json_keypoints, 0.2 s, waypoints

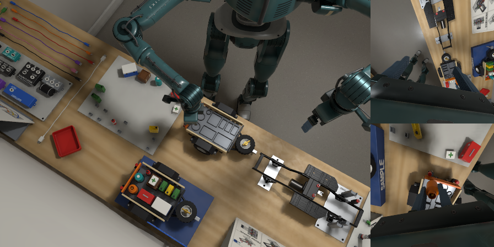R 462 -202 994, 0 0 -100, -99 -12 0, 28. L 516 187 1269, 0 0 -100, 57 -82 0, 110. Base. Camera 880 -163 2172, -32 -4 -95, -13 99 0
{"right": {"points": [462.6, -201.3, 1113.7, 486.1, -199.0, 993.6, 437.9, -204.7, 993.8]}, "left": {"points": [515.7, 186.4, 1388.7, 553.1, 133.3, 1268.7, 479.5, 240.5, 1268.8]}, "base": [0.0, 0.0, 0.000]}

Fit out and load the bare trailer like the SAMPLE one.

{"right": {"points": [467.9, -178.2, 1098.7, 478.7, -176.8, 978.7, 457.5, -179.3, 978.7]}, "left": {"points": [515.4, 186.3, 1388.8, 552.7, 133.2, 1268.7, 479.1, 240.4, 1268.8]}}
